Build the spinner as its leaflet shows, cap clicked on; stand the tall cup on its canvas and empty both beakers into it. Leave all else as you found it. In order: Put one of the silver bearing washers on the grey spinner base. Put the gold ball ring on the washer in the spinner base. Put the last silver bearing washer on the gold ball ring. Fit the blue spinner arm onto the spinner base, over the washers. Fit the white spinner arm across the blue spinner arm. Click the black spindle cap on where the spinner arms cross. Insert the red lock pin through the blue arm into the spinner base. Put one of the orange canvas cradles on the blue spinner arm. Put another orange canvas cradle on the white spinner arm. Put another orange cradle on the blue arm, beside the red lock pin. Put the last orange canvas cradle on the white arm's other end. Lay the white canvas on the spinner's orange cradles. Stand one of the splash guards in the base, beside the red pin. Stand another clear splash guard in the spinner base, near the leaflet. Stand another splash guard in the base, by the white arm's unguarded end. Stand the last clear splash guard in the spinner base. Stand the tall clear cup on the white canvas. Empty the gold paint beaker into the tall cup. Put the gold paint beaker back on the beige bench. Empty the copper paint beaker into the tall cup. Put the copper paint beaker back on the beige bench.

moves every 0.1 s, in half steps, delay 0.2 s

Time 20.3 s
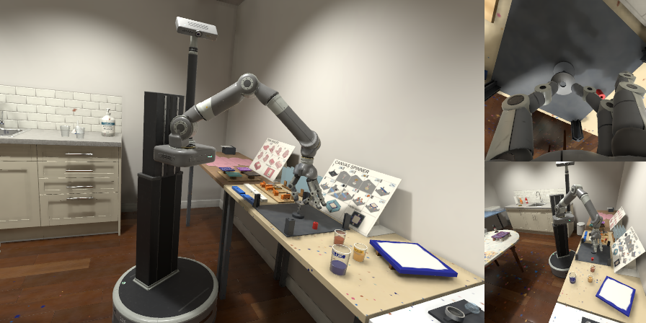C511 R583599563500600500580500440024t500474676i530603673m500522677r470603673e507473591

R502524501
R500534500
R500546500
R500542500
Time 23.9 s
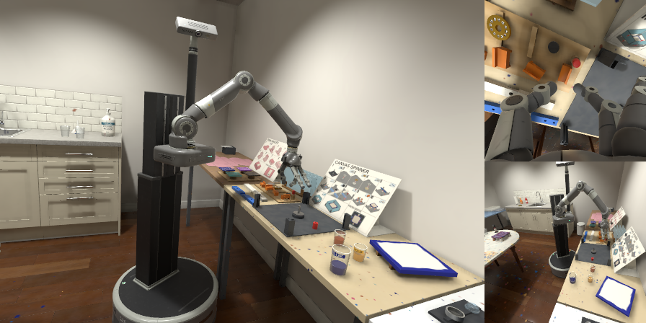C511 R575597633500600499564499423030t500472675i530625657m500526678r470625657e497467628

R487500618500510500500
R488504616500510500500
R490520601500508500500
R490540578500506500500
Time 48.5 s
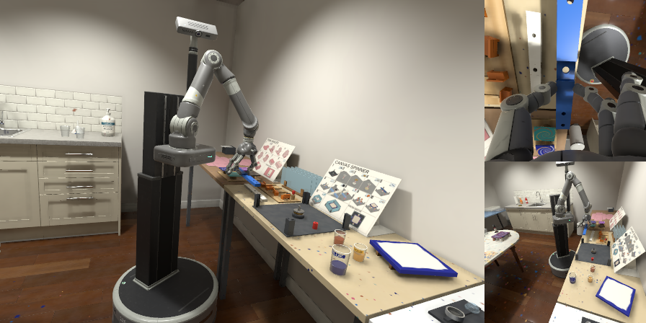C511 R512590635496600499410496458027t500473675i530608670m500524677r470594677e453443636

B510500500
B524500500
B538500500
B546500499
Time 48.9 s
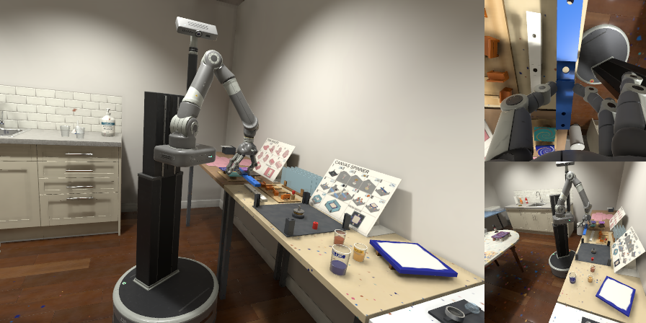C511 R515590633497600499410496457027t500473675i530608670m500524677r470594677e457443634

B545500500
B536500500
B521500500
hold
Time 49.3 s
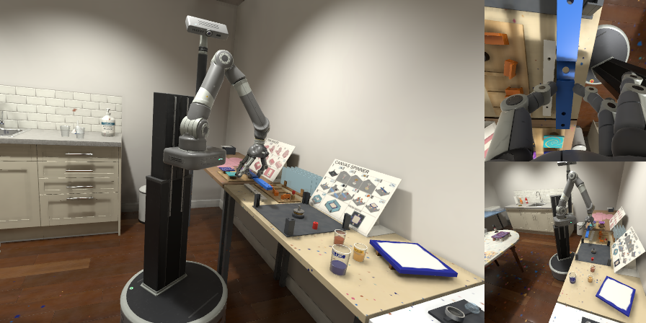C511 R531590623496600499410496457027t500473675i530608670m500524677r470594677e473443624

hold
hold
hold
hold
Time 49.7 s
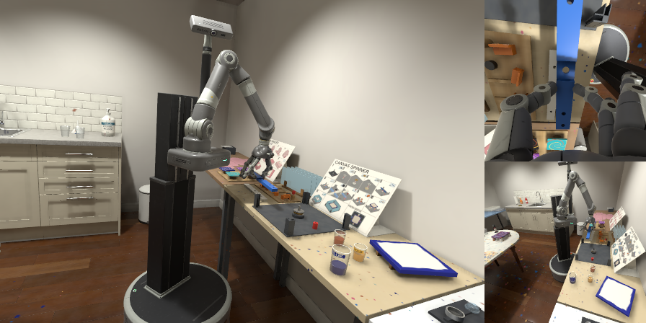C511 R533590621496600499410496457027t500473675i530608670m500524677r470594677e474443623

hold
R516500483
R537502461498500499500
R556504441498502499500
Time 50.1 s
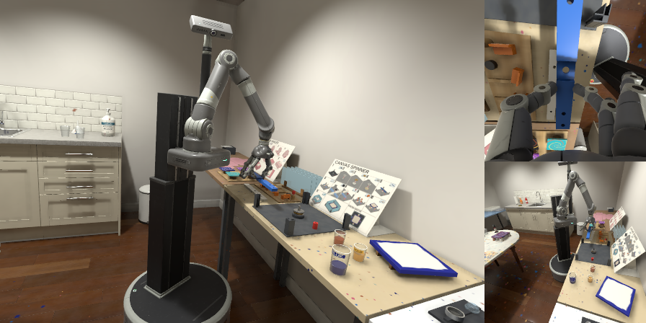C511 R533590621496600499410496457027t500473675i530608670m500524677r470594677e475444623

R565506429498502499500
R572506421497502497500
R578506417
R578506417496500499500
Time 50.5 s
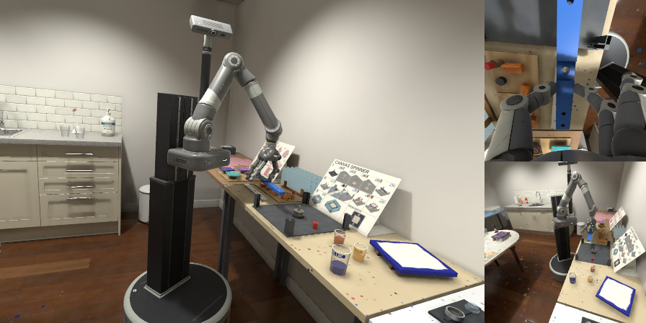C511 R546591608496600498409496458027t500473675i530608670m500524677r470594677e487448623

R577508415496502499500
R576508416497502497500
R576506418497502497500
R569508424497502497500
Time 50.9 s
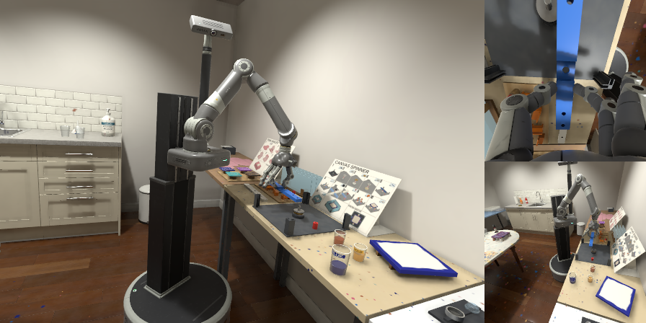C511 R563593589497600496409496459027t500473675i530608670m500524677r470594677e503455619

R560514436
R537526461497500497500
R515532484
R501520498
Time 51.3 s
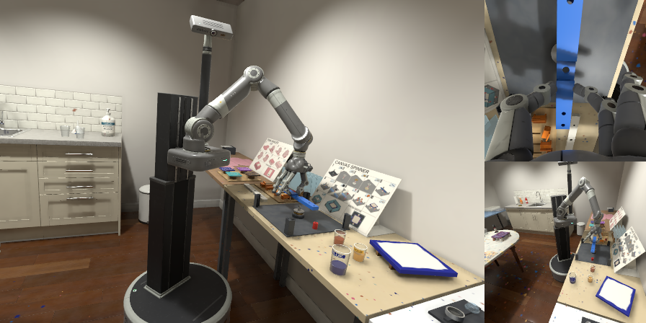C511 R578597573498600494408496460027t500473675i530608670m500524677r470594677e515463615

hold
hold
R500498500
hold
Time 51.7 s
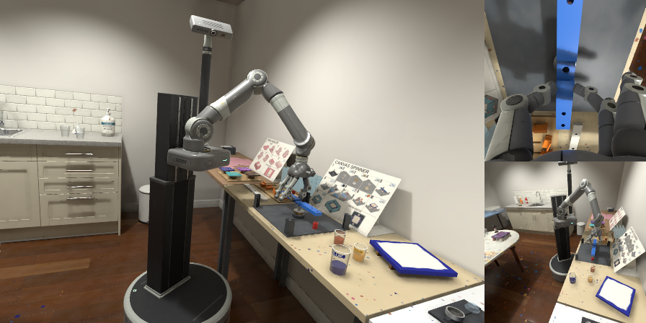C511 R578600573499600494408496460027t500473675i530608670m500524677r470594677e516465615

hold
hold
R503506499
R504514495498502499500
R503516497
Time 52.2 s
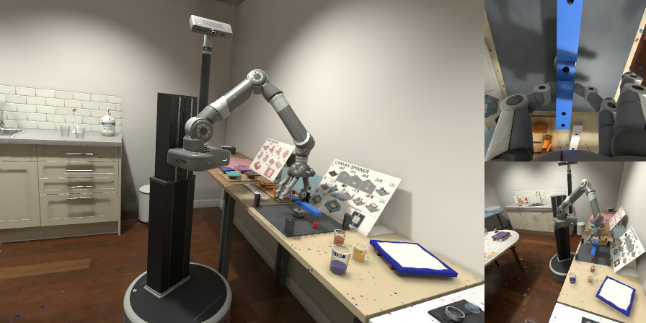C511 R579601573499600494408497460027t500473675i530608670m500524677r470594677e517465615

R501512498
hold
R500502500500500500500
R500500500
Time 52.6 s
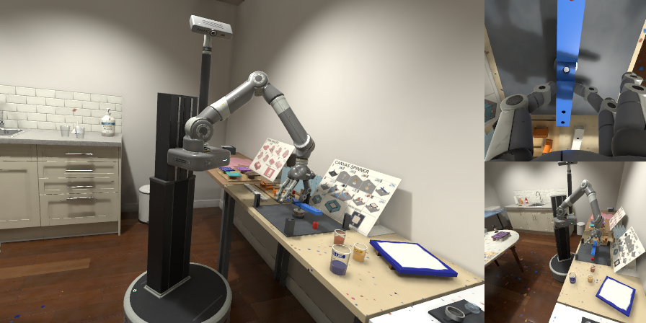C511 R579603573499600493408496461027t500473675i530608670m500524677r470594677e518467615

hold
hold
hold
R500512500
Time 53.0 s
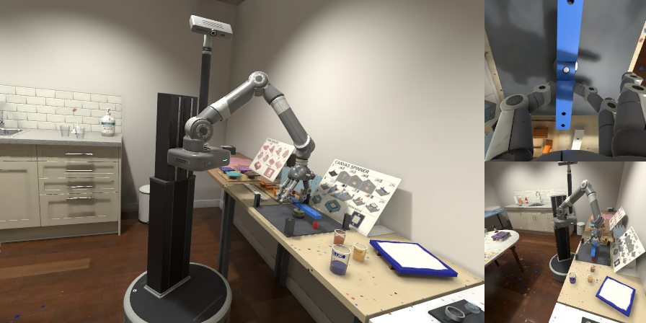C511 R579604573499600493408496461027t500473675i530608670m500524677r470594677e518467615

R500524500
R500526500
R500518500
R500508500
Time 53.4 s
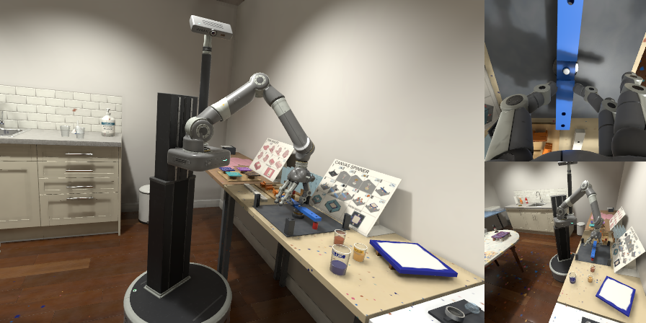C511 R579608572499600493408496461027t500473675i530608670m500524677r470594677e520469615

R500502500t500516494m500476491
Rt500505499m500492498
Rt500499500m500501500
Rt500498500m500502500
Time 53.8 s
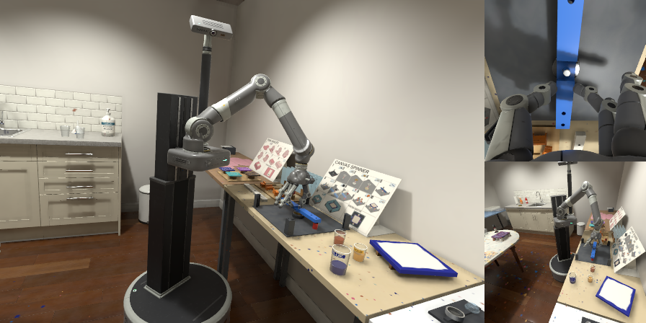C511 R579609573499600493408496461028t500473675i530608670m500525677r470594677e521470615

Rt500497500m500502500
Rt500496500m500503500
Rt500493500i500508494m500506500r500515492
Rt500495500i500512491m500505500r500522487
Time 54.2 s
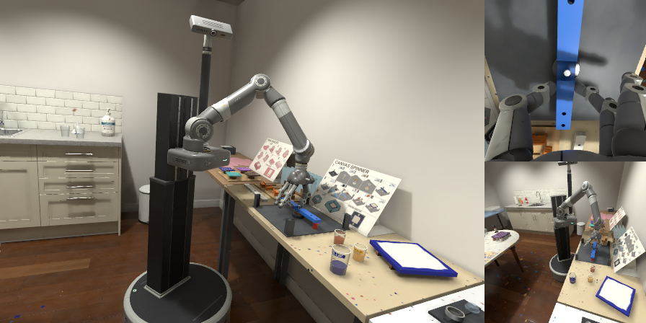C511 R579609573499600493408496461036t500470675i530608670m500528678r470595677e521470615

Ri500512491r500523486
Ri500509493r500516489
Ri500506495r500510492
Ri500504496r500505495
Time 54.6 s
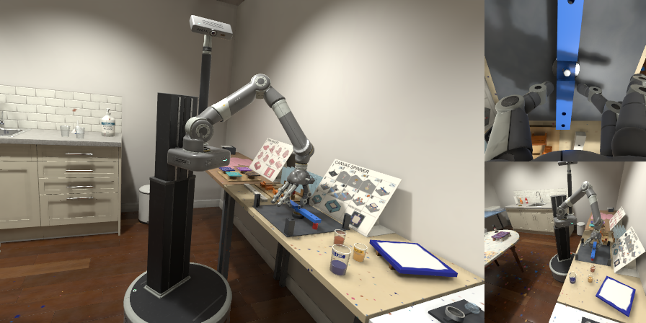C511 R579609573499600493408496461044t500465675i530620661m500533678r470619662e521470615

Rr500503497
Ri500502498r500504496
Ri500503497r500503497
R500494500i500503497
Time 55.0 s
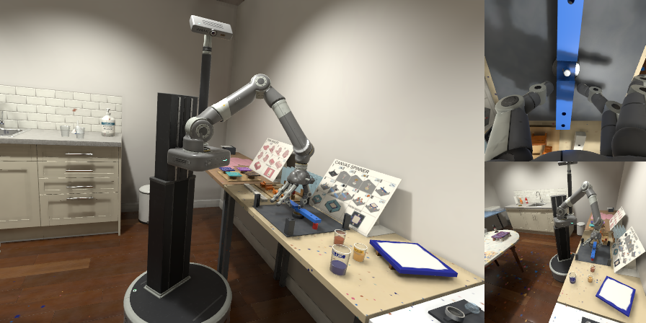C511 R579609573499600493408496461044t500465675i530621660m500533678r470620661e521470615

R500474500i500505496r500503497
R496452505i500503497r500503497
R481444527502500501500i500505496r500503497
R464448552i500502498r500503497
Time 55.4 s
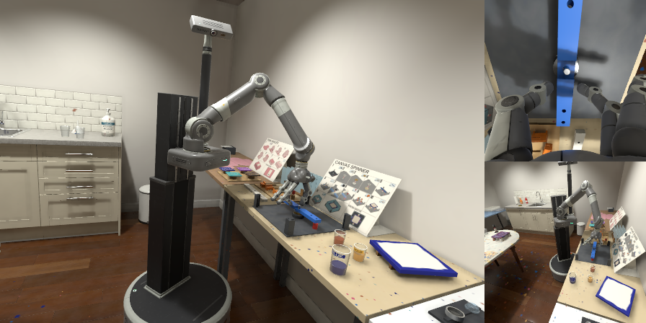C511 R579603573499600493408497461044t500465675i530623658m500533678r470619662e518467615

R449468579502502501500i500501499r500503497
R439488592501502503500
R435500599501502503500i500502498
R435502599501502503500r500506495
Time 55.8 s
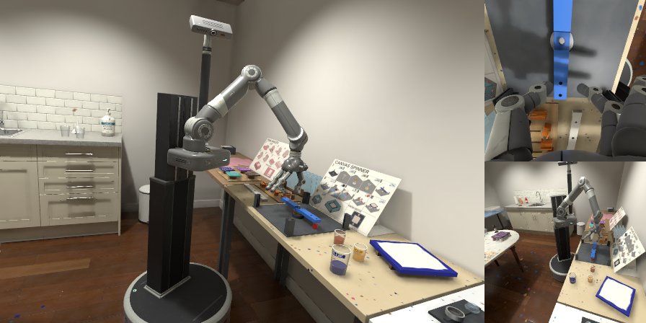C511 R568596588499600495408497462044t500465675i530623659m500533678r470616665e505458622

R434500596504502501500r500506495
R434500596504502501500
R435500599r500505496
R435502599503500503500r500505496
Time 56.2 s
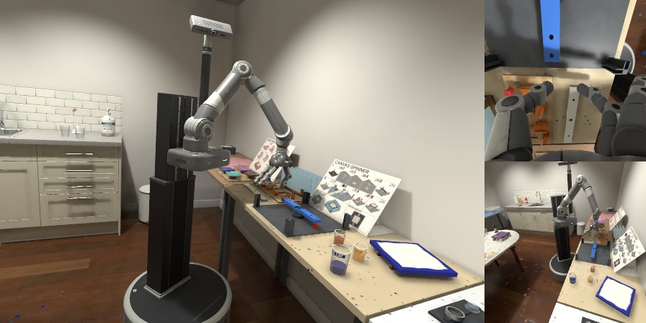C511 R554596610498600496407497463044t500465675i530623659m500533678r470618663e491453629

R435506597503502503500r500505496
R438516590504502501500r500504496
R453538569
R469558546r500503497
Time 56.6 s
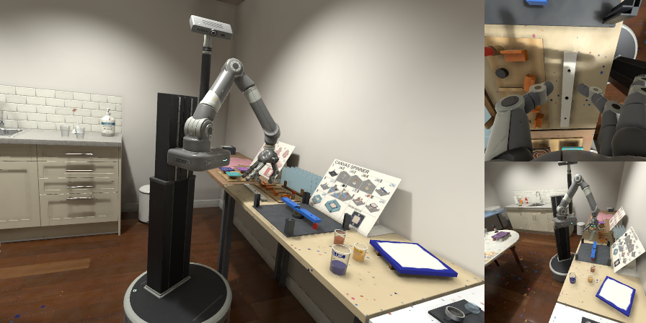C511 R540598631497600498407497465044t500465675i530623659m500533678r470622659e480452636

R487560523r500503497
R495548507502500501500
R498526499
hold
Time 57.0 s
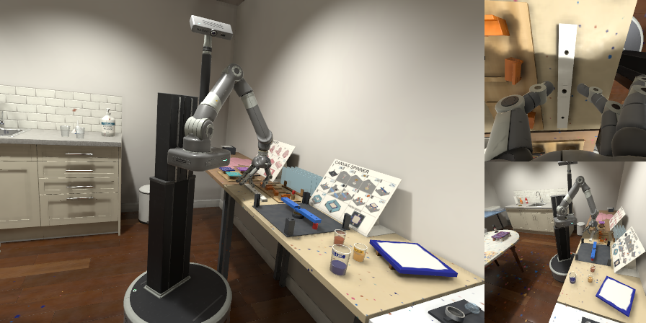C511 R535610637497600498407496465044t500465675i530623659m500533678r470621660e483458642

Rr500503497
hold
hold
Rr500503497
R500500500
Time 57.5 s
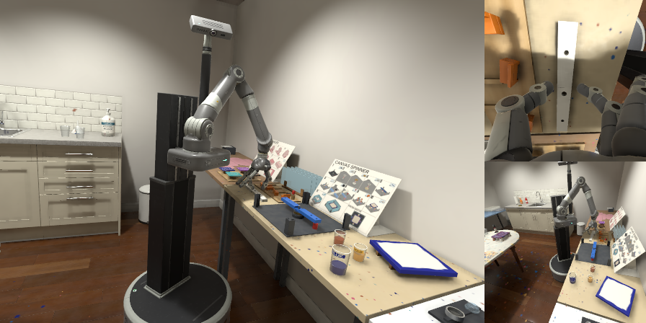C511 R535611637497600499407497465044t500465675i530623659m500533678r470619662e484458642

R500508500r500503497
R500520500r500503497
R500526500r500503497
R497524501
R498522499
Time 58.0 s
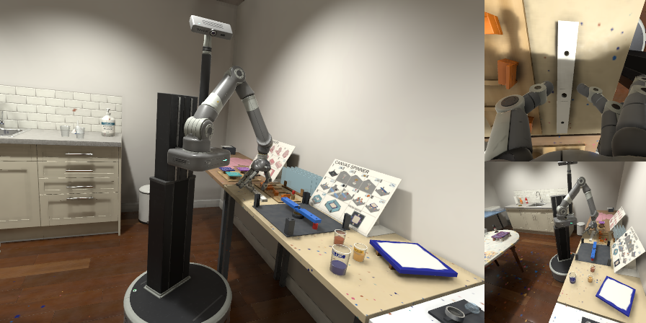C511 R535614637497600498407496465044t500465675i530623659m500533678r470617664e487460643

R498520499
R500514500r500506495
hold
hold
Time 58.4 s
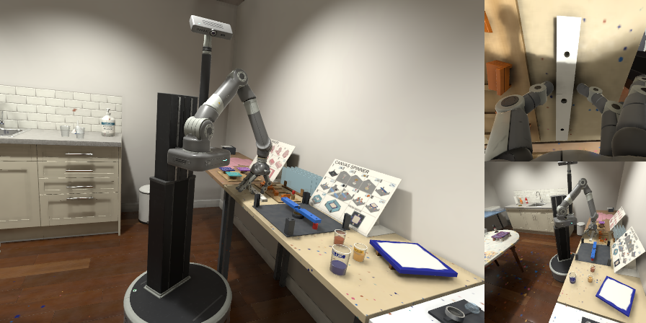C511 R535619637497600498407496465044t500465675i530623659m500533678r470616664e490463644

Rr500505496
Rt500503500i500502498m500496500r500506494
Rt500511500m500489500
Rm500489500
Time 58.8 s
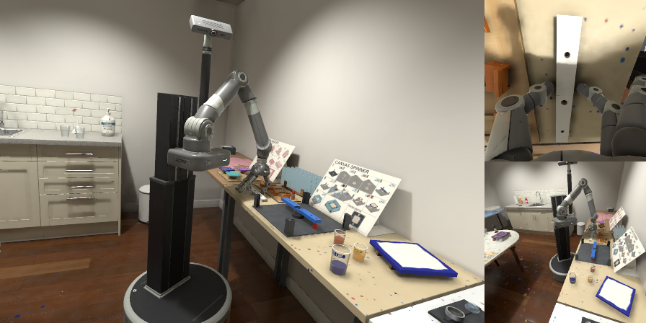C511 R535619637497600499407497465044t500466675i530623659m500533678r470620662e490463644

Rt500501500m500497499
Rt500507498i500500499m500488496r500503498
Rt500514495i500497503m500475490r500499500
Rt500521492i500494505m500469486r500495504
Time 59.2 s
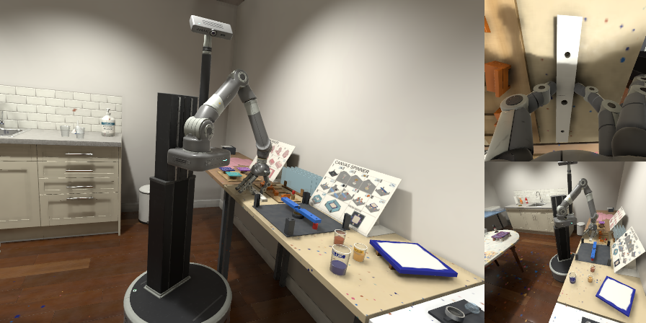C511 R535619637497600499407497465031t500471675i530621660m500526678r470619662e490463644

Ri500493505m500471487r500492506
Rt500522492i500492506m500470487r500492506
R500500500i500493505r500492506
Ri500493505r500492505
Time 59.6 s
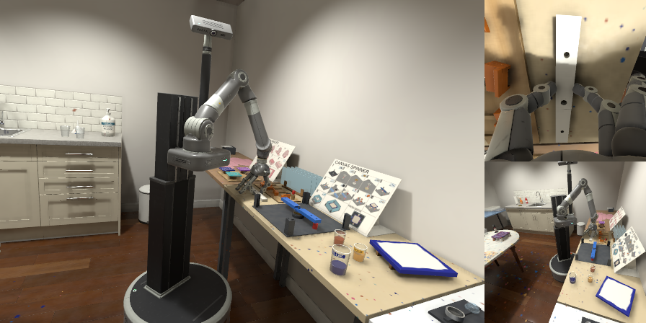C511 R535619637497600499407497465028t500473675i530614666m500523677r470614665e490463644

R500498500i500496503r500493504
R500486500r500497502
R500468500i500500499r500496502
R498442499r500495502
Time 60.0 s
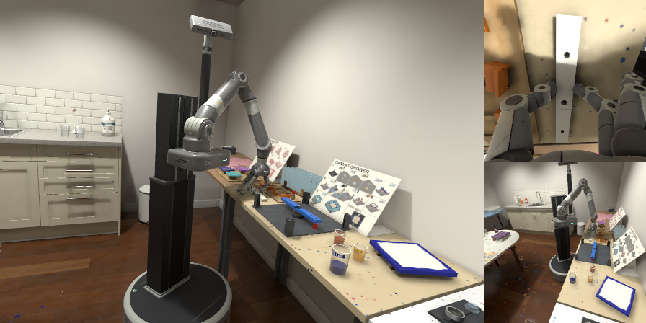C511 R535618638497600499407497465027t500473675i530608671m500524677r470605672e489462644

R501422498r500497501
R510408487499494502500r500496502
R521408474501484503500i500505497r500495502
R541428452501468503500
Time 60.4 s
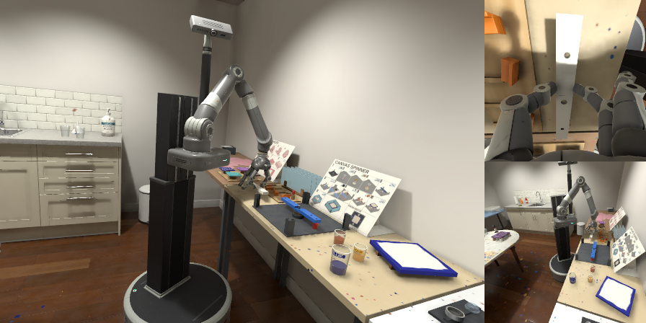C511 R535605637497600499407497464027t500473675i530602674m500524677r470601673e479453638

R556454430499454502500
R568478415499444502500r500498501
R573492409501440503500
R574498407501440503500
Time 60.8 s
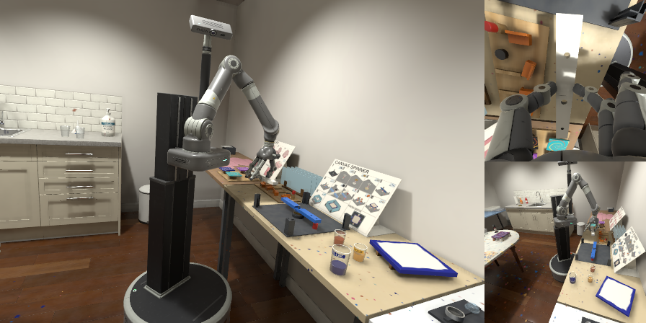C511 R545591625496600498420496440027t500473675i530607671m500524677r470596676e483448627

R574498407502440501500
R571498408502440501500
R572498406502438501500
R574498407502438501500
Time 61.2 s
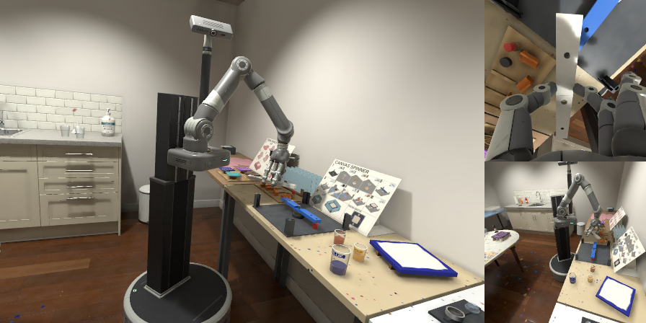C511 R563591602496600497462496408027t500473675i530608671m500524677r470595676e498451617

R574498407502440501500
R571498408500440500500
R571502410500440500500
R562516421502448501500
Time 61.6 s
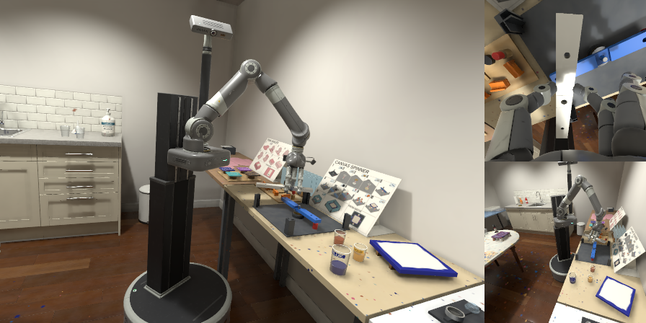C511 R580591582496600496508497400027t500473675i530608671m500524677r470595676e511456605

R549534436502460501500
R527542464500476500500
R510540487
R500524500
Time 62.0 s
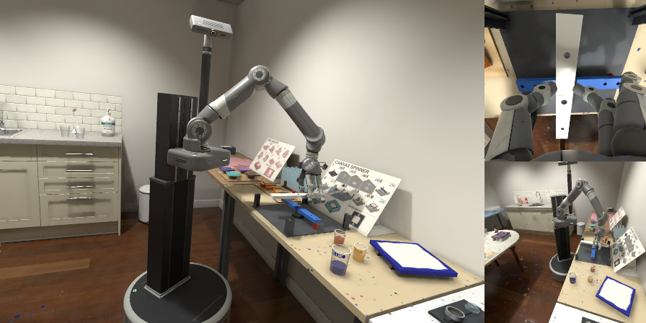C511 R590596568496600496537498407027t500473675i530608671m500524677r470595676e521465595

R499506502499500497500
hold
hold
hold
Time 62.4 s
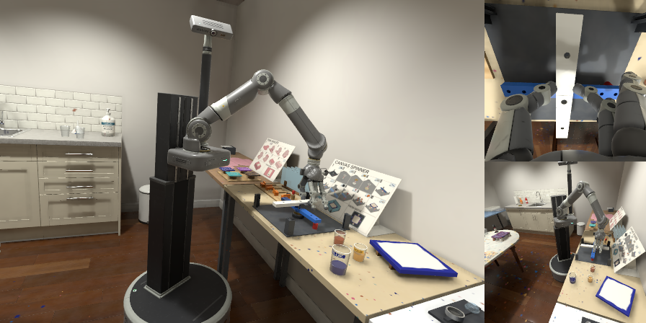C511 R591600568497600496539497408027t500473675i530608671m500524677r470595676e522466595

R500500500
hold
hold
R498508499499500502500
R498516499
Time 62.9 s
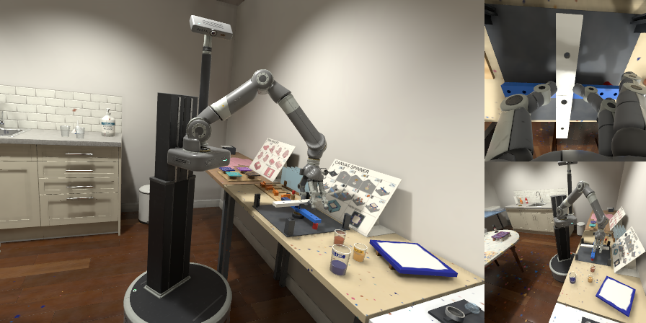C511 R591600568497600496539497408027t500473675i530608671m500524677r470595676e522466595

R500518500499500502500
R500514500
R498510499
R500508500
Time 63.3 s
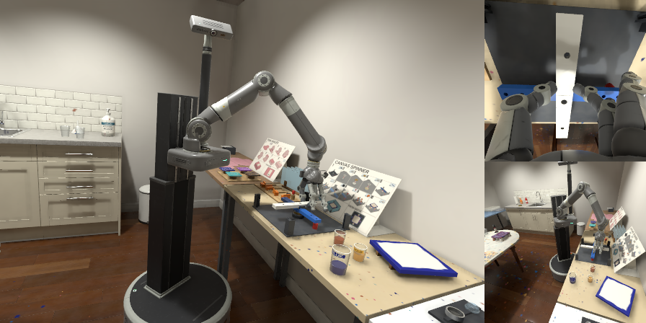C511 R591604568496600495539497408027t500473675i530608671m500524677r470595676e524468595

R500504500
hold
R500498500
hold
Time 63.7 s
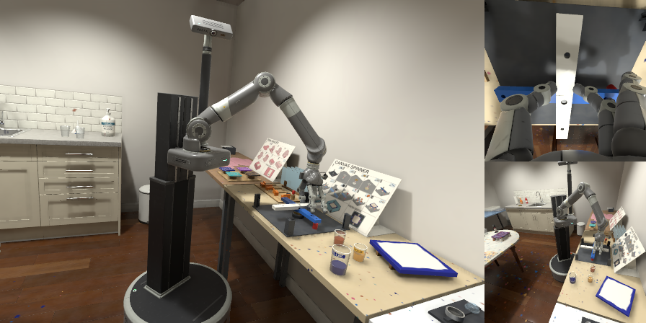C511 R591605568496600495539497408027t500473675i530608671m500524677r470595676e525469595

hold
R500506500
R500512500
R500514500
R500512500
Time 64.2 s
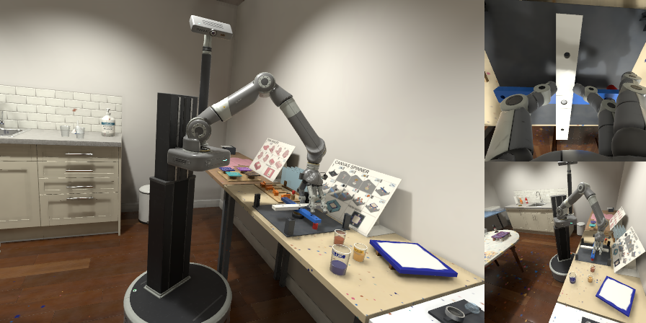C511 R591607568496600495539497408027t500473675i530608671m500524677r470595676e526470595

R500508500
Rt500516495m500477492
Rt500506499m500492498
Rt500499500m500501500
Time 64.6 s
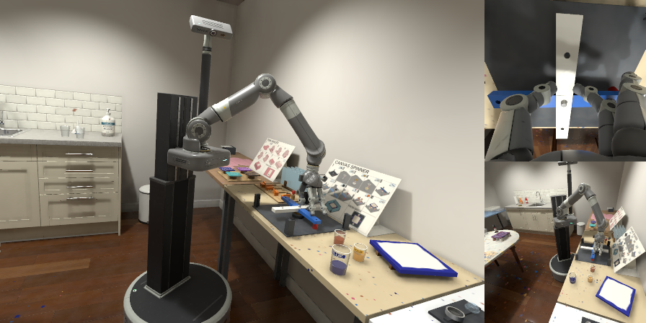C511 R591608568496600494539496408028t500473675i530608671m500524677r470596676e526471595

R500502500t500498500m500502500
Rt500497499m500502499
Rt500496499m500503499
Rt500494500i500508494m500506500r500507496
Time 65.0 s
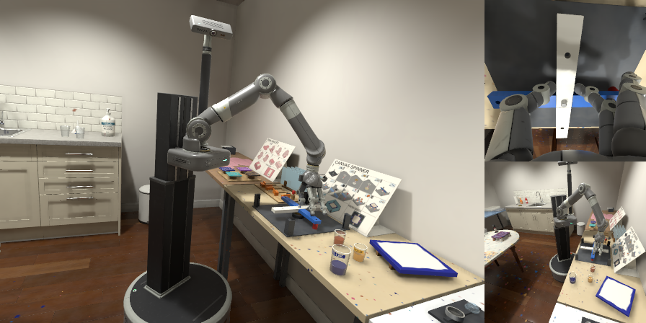C511 R591608568496600494539496408033t500471675i530608671m500527678r470596676e526471595

Ri500507495r500523486
Rt500497501i500513490r500521487
Rr500522485
Ri500506495r500513490
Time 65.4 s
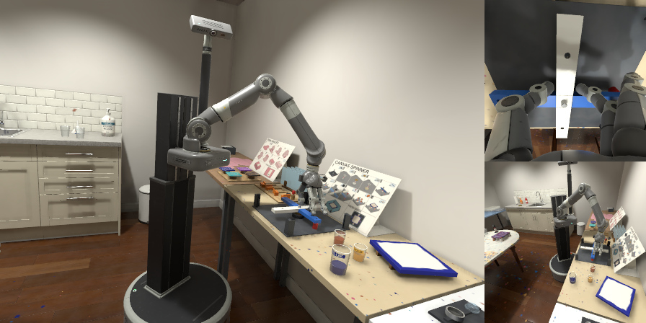C511 R591609568496600495539497408043t500466675i530614666m500532678r470613666e526471595

Ri500505495r500507494
Ri500505496
hold
hold
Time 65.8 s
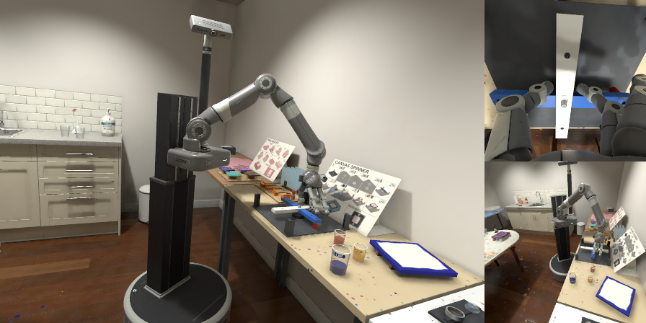C511 R591609568496600495539497408044t500465676i530622659m500532678r470624657e526471595

R500474500t500508500m500493500
R499450508500502500500t500512500m500489500
R496452543500514500500t500512500m500489500
R491472582501528498500
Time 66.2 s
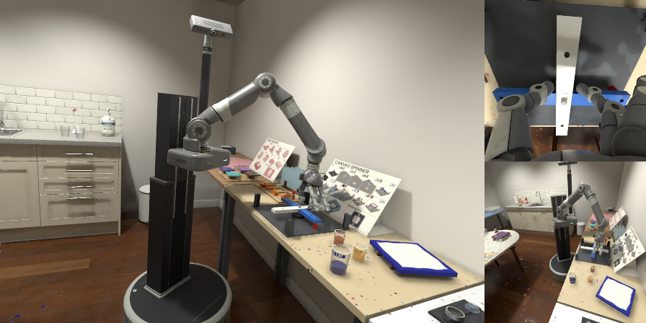C511 R591603569496600495538497408034t500470676i530625657m500528678r470624657e524468595

R490488610501536498500t500505499i500498502m500492498r500498502
R489496618501538498500t500502500i500500499m500498500r500501500
R487500620501538498500t500502500i500499500m500498500r500500501
R489502620501540498500t500509497i500498502m500488496r500496504
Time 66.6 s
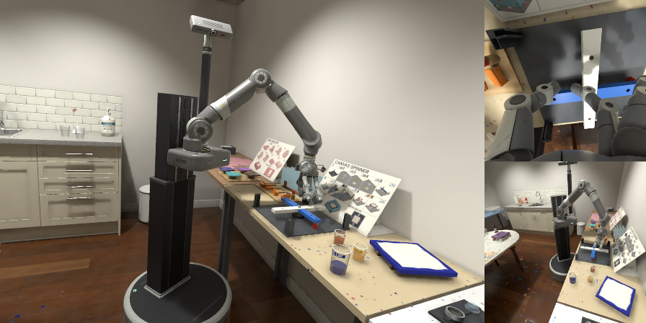C511 R588599590497600497514497401017t500478675i530624657m500518677r470624657e518464608

R490500621501540496500t500502501i500503497m500499501r500499500
R489500620501540496500t500505499i500503497m500493498r500499500
R487500620501538496500t500510496i500499500m500486494r500498501
R490504617501538496500t500499501i500505496m500503502r500503497
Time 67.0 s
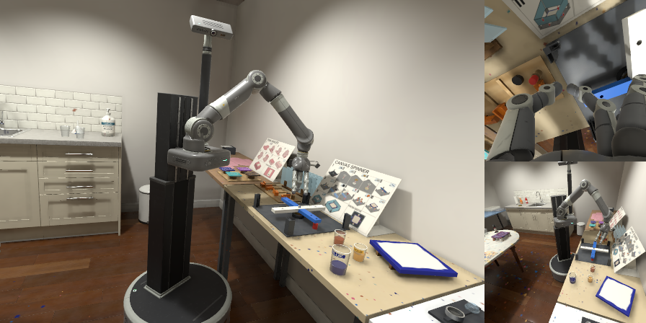C511 R586599617498600498483498402009t500482675i530621661m500514677r470620661e513465623

R491514608503536499500i500505496m500507503r500503497e478524566
R492526590503530499500i500509492r500505496
R496538554501516498500i500505496
R497540518501506498500i500502498r500504497
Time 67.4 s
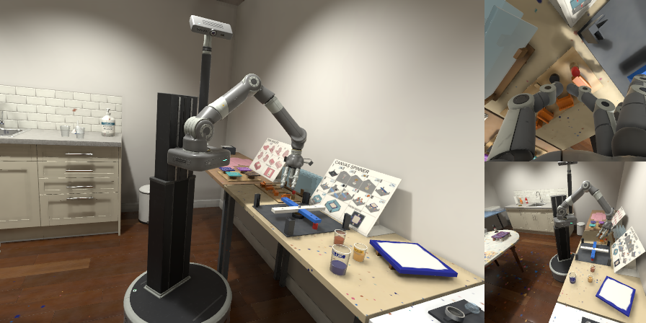C511 R583604642500600499456499410010t500482676i530624658m500516678r470618663e508470637

R499526502t500499500r500505496
Rr500504496
Ri500502498
Ri500503497r500503497
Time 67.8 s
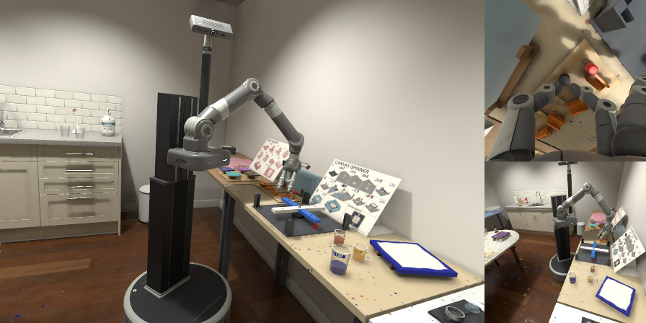C511 R583608643500600500455500411012t500481676i530623659m500516678r470622660e509474640

Rr500503497
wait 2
R499514497r500503497
R499528497
R499530497499500502500
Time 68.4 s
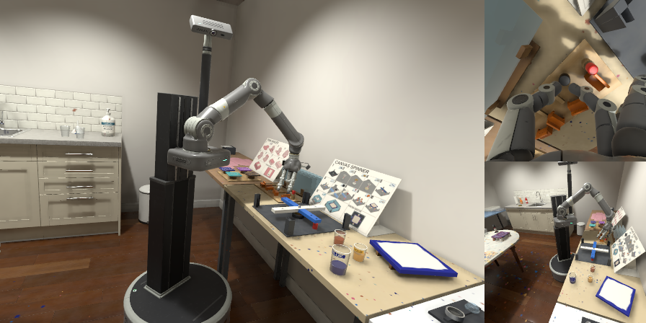C511 R583609643500600500455500411012t500481676i530622659m500516678r470620661e509474639

R498522499r500503497
R498512499
Rr500503497
Rr500503497
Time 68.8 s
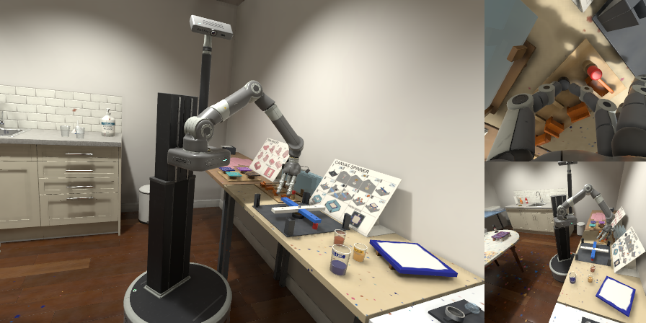C511 R583614643499600500455499411012t500481676i530622659m500517678r470618662e512477640

R500500500t500504500i500502498m500497500r500507494
Rt500505500m500496500
hold
Rt500505500i500503497m500499500
